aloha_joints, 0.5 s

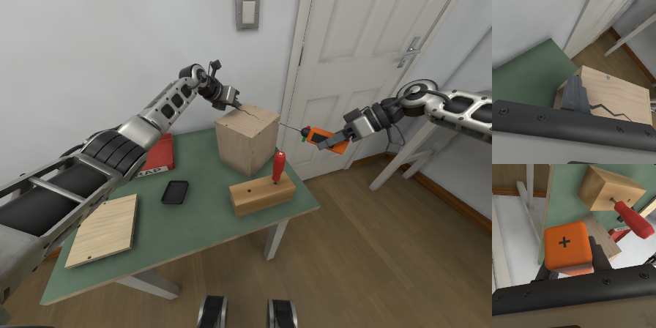R joints 85 58 -89 86 -56 61 148, 518 -209 167, 15 67 -73, -79 53 32, 42. L joints 69 9 -40 46 -117 58 -12, 715 61 180, 54 -54 -65, -55 -81 21, 0. Torso joints 361. Base. Head 3 46. Camera 121 4 476, 70 3 -72, 5 -100 0
[1.200, 0.164, -0.695, 0.795, -2.039, 1.017, -0.207, 0.00, 1.478, 1.013, -1.552, 1.498, -0.978, 1.064, 2.575, 0.38, 0.361, 0.000, 0.000, 0.000, 0.049, 0.798]

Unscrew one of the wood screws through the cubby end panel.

[1.197, 0.155, -0.694, 0.801, -2.025, 1.023, -0.208, 0.00, 1.475, 1.005, -1.546, 1.501, -0.972, 1.048, 2.569, 0.29, 0.361, 0.000, 0.000, 0.000, 0.049, 0.798]
